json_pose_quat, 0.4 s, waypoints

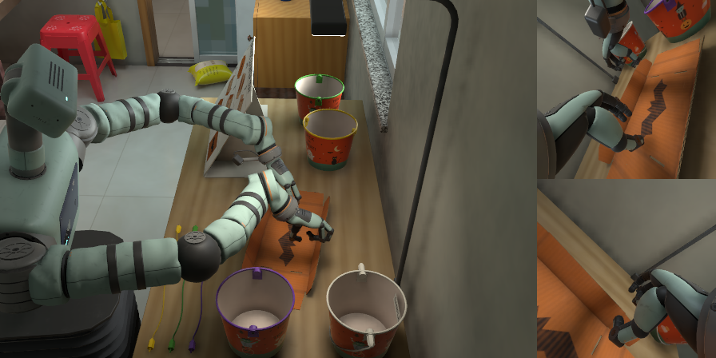R 655 27 84, 10 -3 -99, 96 -25 10, 30, tips 12 10 91, 13 69 92, 5 37 63. L 606 187 82, 6 -7 -100, -64 76 -10, 36, tips 13 -15 104, 18 -63 105, 3 -63 105. Base. Camera 466 -904 1041, 7 78 -63, 100 -9 0
{"right": {"position": [0.655, 0.027, 0.084], "rotation": [0.041, 0.789, 0.612, 0.031], "gripper": 0.030, "thumb": [0.012, 0.010, 0.091], "index": [0.013, 0.069, 0.092], "middle": [0.005, 0.037, 0.063]}, "left": {"position": [0.606, 0.187, 0.082], "rotation": [0.018, -0.343, 0.938, -0.045], "gripper": 0.036, "thumb": [0.013, -0.015, 0.104], "index": [0.018, -0.063, 0.105], "middle": [0.003, -0.063, 0.105]}, "base": [0.000, 0.000, 0.000]}

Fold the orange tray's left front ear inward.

{"right": {"position": [0.676, 0.029, 0.088], "rotation": [0.070, 0.812, 0.577, 0.052], "gripper": 0.029, "thumb": [0.012, 0.010, 0.090]}, "left": {"position": [0.604, 0.215, 0.094], "rotation": [0.054, -0.465, 0.880, -0.075], "index": [0.018, -0.064, 0.105]}}
